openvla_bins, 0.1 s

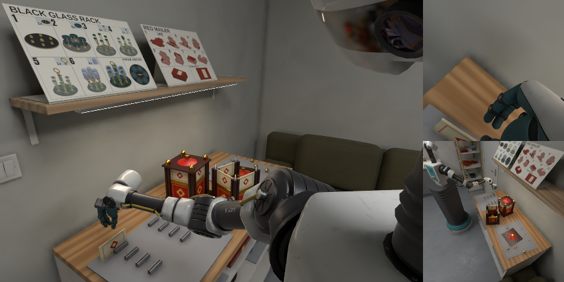R -378 311 888, -1 94 33, -88 -17 44, 16, tips 15 32 125, 23 63 126, 6 62 125, -10 40 66, -22 40 59. Base. Camera 724, 0 -94 -33

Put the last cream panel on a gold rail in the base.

128 134 130 127 129 127 42 128 128 128 128 128 128 128 128 128 128 128 128 128 128 128 128 128 128
